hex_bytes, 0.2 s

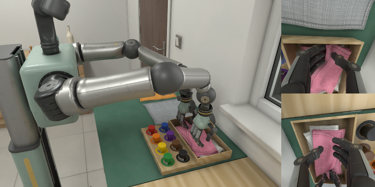R 272 649 782, 7 100 2, -96 8 -27, 24, tips 0 -22 145, 23 20 147, 0 20 147, -23 20 147. L 239 686 965, 13 99 3, 95 -13 27, 15, tips 0 17 145, 23 -15 147, 0 -16 146, -23 -15 147. Base. Camera 721, -1 46 89, 100 2 0

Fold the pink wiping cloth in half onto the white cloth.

8108077FD800800800CE680080080080080080080080080080080080080082680C81B8037FFEB98007E88008007F18008007F48008007F0801800800800
